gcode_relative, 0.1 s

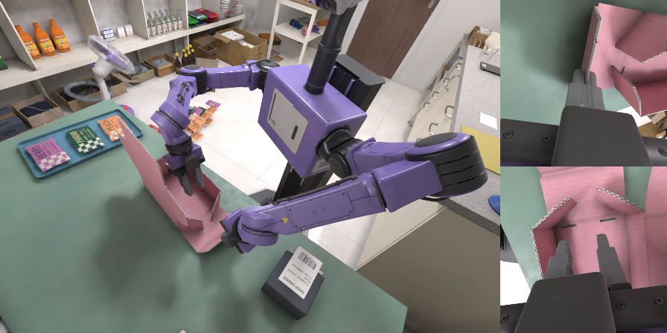R 487 91 928, -11 38 -92, 96 29 0, 32. L 446 246 879, 12 -39 -91, 25 -88 41, 2. Base. Camera 598 493 1502, -39 -54 -74, -88 46 14

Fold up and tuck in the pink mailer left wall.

T1 G91 G1 X-5.4 Y20.0 Z-4.8 A0.5 B0.1 C-0.5 S32.1
T2 G91 G1 X0.0 Y0.0 Z0.0 A0.0 B0.0 C0.0 S0.0
